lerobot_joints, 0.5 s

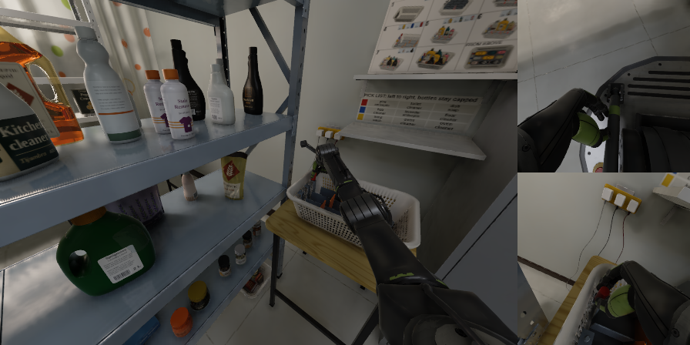R joints 70 44 -23 34 19 -63 50, 631 -650 863, 30 5 -95, 37 -92 7, 12, tips 15 34 124, 24 59 125, 6 62 125, -10 43 56, -22 42 51. L joints -35 8 -7 72 17 -25 35, 61 180 319, -30 -48 -82, -74 -43 52, 17, tips 15 -30 124, 23 -62 125, 6 -63 125, -10 -41 66, -21 -39 60. Torso joints 290. Base. Head -29 29. Camera 99 -45 1286, 77 -42 -48, -48 -88 0
{"right_j1.pos": 70.1, "right_j2.pos": 43.9, "right_j3.pos": -22.7, "right_j4.pos": 34.2, "right_j5.pos": 19.4, "right_j6.pos": -63.0, "right_j7.pos": 50.0, "right_grip.pos": 12, "right_thumb_x.pos": 14.5, "right_thumb_y.pos": 33.9, "right_thumb_z.pos": 124.1, "right_index_x.pos": 24.0, "right_index_y.pos": 59.2, "right_index_z.pos": 124.5, "right_middle_x.pos": 6.1, "right_middle_y.pos": 62.3, "right_middle_z.pos": 124.8, "right_ring_x.pos": -10.1, "right_ring_y.pos": 43.4, "right_ring_z.pos": 55.8, "right_little_x.pos": -21.9, "right_little_y.pos": 41.9, "right_little_z.pos": 50.9, "left_j1.pos": -34.7, "left_j2.pos": 7.7, "left_j3.pos": -7.2, "left_j4.pos": 72.0, "left_j5.pos": 16.8, "left_j6.pos": -24.7, "left_j7.pos": 35.0, "left_grip.pos": 18, "left_thumb_x.pos": 15.0, "left_thumb_y.pos": -30.4, "left_thumb_z.pos": 124.1, "left_index_x.pos": 23.4, "left_index_y.pos": -62.4, "left_index_z.pos": 125.5, "left_middle_x.pos": 5.8, "left_middle_y.pos": -63.1, "left_middle_z.pos": 125.2, "left_ring_x.pos": -9.7, "left_ring_y.pos": -40.7, "left_ring_z.pos": 66.2, "left_little_x.pos": -21.0, "left_little_y.pos": -38.7, "left_little_z.pos": 59.9, "t1.pos": 290.2, "forward.pos": 0.0, "left.pos": 0.0, "turn_left.pos": 0.0, "pan.pos": -28.6, "tilt.pos": 28.5}

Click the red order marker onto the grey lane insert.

{"right_j1.pos": 69.8, "right_j2.pos": 43.8, "right_j3.pos": -22.8, "right_j4.pos": 35.0, "right_j5.pos": 19.3, "right_j6.pos": -63.9, "right_j7.pos": 50.5, "right_grip.pos": 1, "right_thumb_x.pos": 16.1, "right_thumb_y.pos": 56.3, "right_thumb_z.pos": 115.3, "right_index_x.pos": 21.9, "right_index_y.pos": 50.5, "right_index_z.pos": 121.7, "right_middle_x.pos": 5.5, "right_middle_y.pos": 49.1, "right_middle_z.pos": 119.3, "right_ring_x.pos": -10.3, "right_ring_y.pos": 43.1, "right_ring_z.pos": 55.6, "right_little_x.pos": -21.5, "right_little_y.pos": 41.7, "right_little_z.pos": 51.1, "left_j1.pos": -34.7, "left_j2.pos": 7.8, "left_j3.pos": -7.3, "left_j4.pos": 72.0, "left_j5.pos": 16.9, "left_j6.pos": -24.7, "left_j7.pos": 35.0, "left_grip.pos": 18, "left_thumb_x.pos": 15.0, "left_thumb_y.pos": -30.5, "left_thumb_z.pos": 124.1, "left_index_x.pos": 23.4, "left_index_y.pos": -63.0, "left_index_z.pos": 125.5, "left_middle_x.pos": 5.8, "left_middle_y.pos": -63.5, "left_middle_z.pos": 125.3, "left_ring_x.pos": -9.7, "left_ring_y.pos": -40.7, "left_ring_z.pos": 65.8, "left_little_x.pos": -20.8, "left_little_y.pos": -38.6, "left_little_z.pos": 59.9, "t1.pos": 290.1, "forward.pos": 0.0, "left.pos": -0.2, "turn_left.pos": 0.0, "pan.pos": -28.6, "tilt.pos": 28.5}
